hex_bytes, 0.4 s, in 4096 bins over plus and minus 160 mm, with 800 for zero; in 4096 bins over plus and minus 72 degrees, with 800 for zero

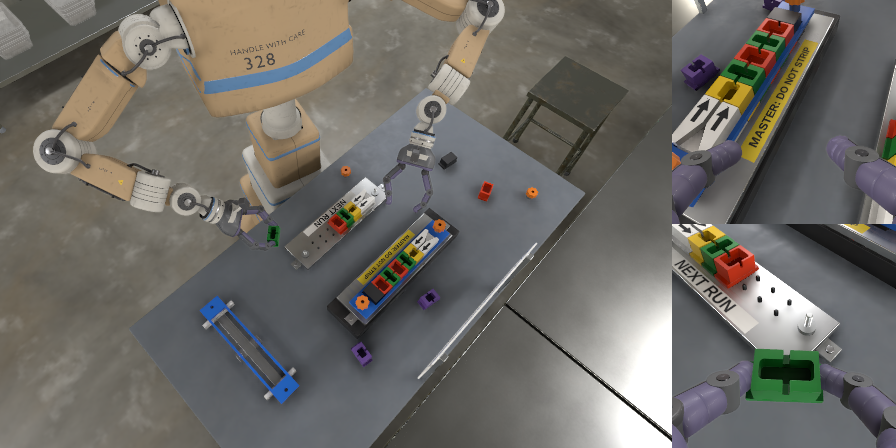R -163 983 510, 76 65 -3, -4 -1 -100, 34, tips 0 -25 145, 0 26 146. L 172 937 573, -25 65 -72, -95 0 32, 55, tips 0 36 146, 0 -36 146. Base. Camera 1062, 0 88 48, 100 0 0

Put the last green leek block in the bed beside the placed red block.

9A976F9E09618066E3D8B8008008008008008008008008008008008008E2800800800800800800800800800
